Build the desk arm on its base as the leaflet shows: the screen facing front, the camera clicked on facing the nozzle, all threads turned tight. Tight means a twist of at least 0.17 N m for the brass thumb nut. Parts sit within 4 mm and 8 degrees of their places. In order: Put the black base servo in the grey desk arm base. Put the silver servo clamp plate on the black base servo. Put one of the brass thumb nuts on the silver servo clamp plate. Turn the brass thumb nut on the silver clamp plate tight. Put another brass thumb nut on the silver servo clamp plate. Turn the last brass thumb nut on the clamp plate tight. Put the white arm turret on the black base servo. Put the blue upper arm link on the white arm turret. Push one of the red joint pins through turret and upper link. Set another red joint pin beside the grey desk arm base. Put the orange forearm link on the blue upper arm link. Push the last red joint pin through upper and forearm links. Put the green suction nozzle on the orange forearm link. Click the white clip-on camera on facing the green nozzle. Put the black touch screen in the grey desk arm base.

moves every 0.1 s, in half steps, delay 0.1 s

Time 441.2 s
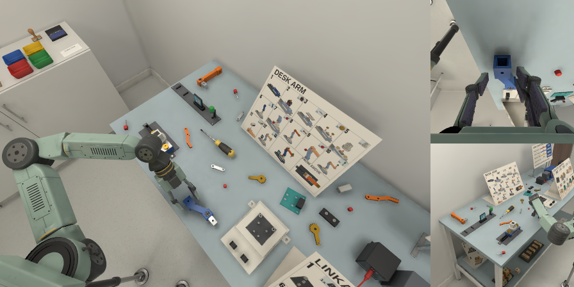C560 R466685299537582457576500565055e352631321

R503520495
R502508498
hold
hold
R500500500500500500460
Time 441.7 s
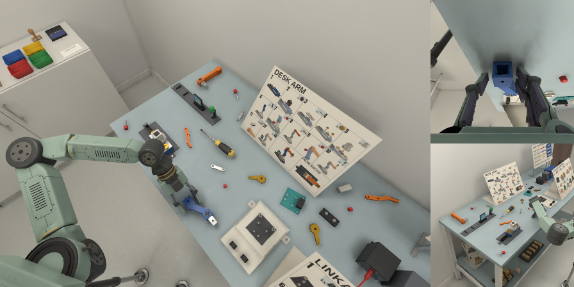C560 R466689298538582457576500565055e353632322

R500500500500500500460
R500500500500500500460
R500500500500500500460
R500500500500500500460
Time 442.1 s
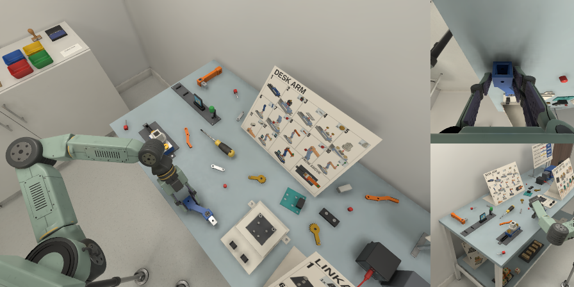C560 R466689298538582457576500565038e353632322

R500500500500500500467
hold
hold
R500496500
